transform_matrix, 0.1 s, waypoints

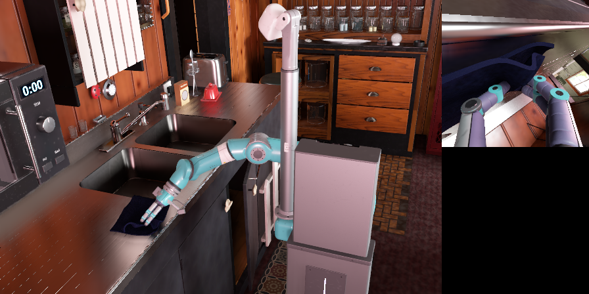R -247 607 934, -64 46 -62, -77 -39 50, 15, tips 0 -14 122, 10 15 123, -10 15 123. Camera -1278 -195 1839, 81 38 -45, 40 -91 -7
matrix: 0.008 -0.771 -0.637 -0.247 -0.795 -0.391 0.464 0.607 -0.607 0.502 -0.616 0.934; gripper: 0.015; thumb: 0.000 -0.014 0.122; index: 0.010 0.015 0.123; middle: -0.010 0.015 0.123

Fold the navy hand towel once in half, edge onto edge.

matrix: 0.011 -0.757 -0.653 -0.249 -0.798 -0.400 0.450 0.605 -0.602 0.516 -0.609 0.935; gripper: 0.030; thumb: 0.000 -0.026 0.123; index: 0.010 0.021 0.123; middle: -0.010 0.021 0.123
